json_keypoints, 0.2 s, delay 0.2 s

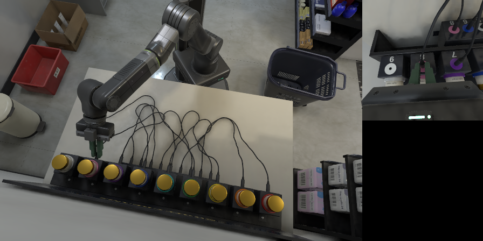R 396 -682 151, 55 -44 -71, 62 78 0, 10. Base. Camera 661 -495 882, -30 17 -94, 47 88 1
{"arm": {"points": [330.5, -629.3, 236.7, 386.8, -693.5, 151.1, 405.6, -669.8, 151.0]}, "base": [0.0, 0.0, 0.000]}

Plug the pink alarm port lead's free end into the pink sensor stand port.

{"arm": {"points": [328.9, -628.0, 239.5, 381.8, -696.8, 154.1, 407.5, -664.6, 154.0]}, "base": [0.0, 0.1, 0.001]}
